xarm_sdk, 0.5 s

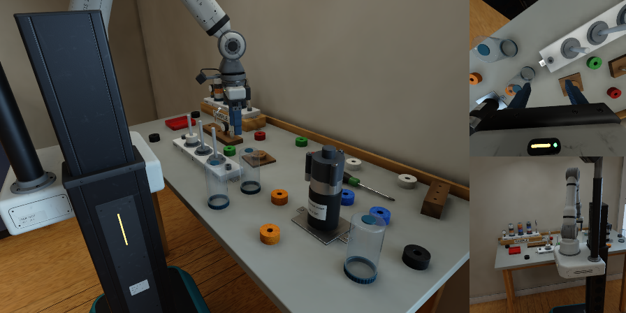R -90 -370 172, 1 1 -100, 95 -33 1, 70. Base. Camera -808 3 465, 80 -41 -44, -48 -88 -6
arm.set_servo_cartesian([-90.2, -369.7, 172.5, 179.4, -0.7, 71.0])
arm.set_gripper_position(544)
base.move(0.0, 0.0, 0.0)

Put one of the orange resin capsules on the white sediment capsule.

arm.set_servo_cartesian([-218.2, -390.4, 159.2, 179.9, -0.3, 73.5])
